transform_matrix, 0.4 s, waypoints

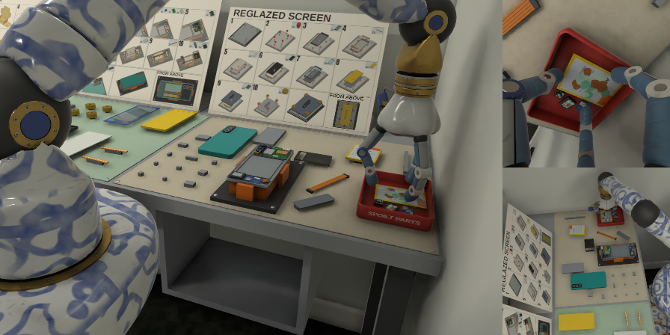R 479 -329 32, -1 -3 -100, 20 -98 2, 64, tips 0 -39 146, 36 21 147, -34 19 147. Base. Camera -152 -419 324, 78 46 -42, 52 -85 3
matrix: 0.980 0.197 -0.011 0.479 0.197 -0.980 -0.027 -0.329 -0.016 0.025 -1.000 0.032; gripper: 0.064; thumb: 0.000 -0.039 0.146; index: 0.036 0.021 0.147; middle: -0.034 0.019 0.147
base: 0.000 0.000 0.000

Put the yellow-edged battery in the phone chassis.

matrix: 0.981 0.194 -0.014 0.481 0.194 -0.981 -0.025 -0.328 -0.019 0.022 -1.000 0.036; gripper: 0.065; thumb: 0.000 -0.042 0.146; middle: -0.036 0.020 0.147
